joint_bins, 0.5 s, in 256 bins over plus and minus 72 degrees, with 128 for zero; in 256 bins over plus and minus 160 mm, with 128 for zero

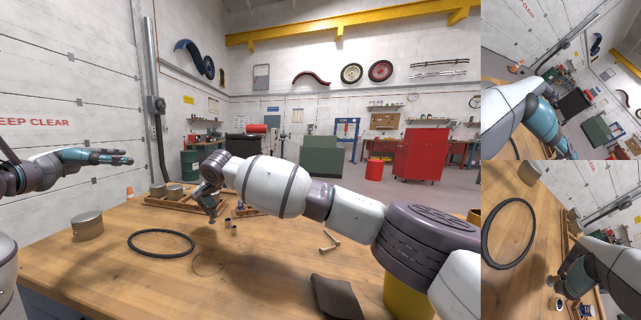R joints 125 3 -80 83 62 -68 11, 787 303 83, 31 -14 -94, 43 90 0, 4, tips 21 40 153, 24 74 155, 9 55 80. L joints 57 40 39 138 46 -86 97, 599 481 327, 85 -52 -9, -52 -85 1, 119, tips 21 13 152, 30 -130 154, 6 -130 154. Torso joints 305. Camera 261 26 410, 94 28 -19, 28 -96 0

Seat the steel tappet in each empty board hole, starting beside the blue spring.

135 127 127 110 124 119 143 0 129 128 128 128 128 128 128 128 128 128 128 128 128 128 128 128 255 128 128 128 128 128 128 128 128 128 127
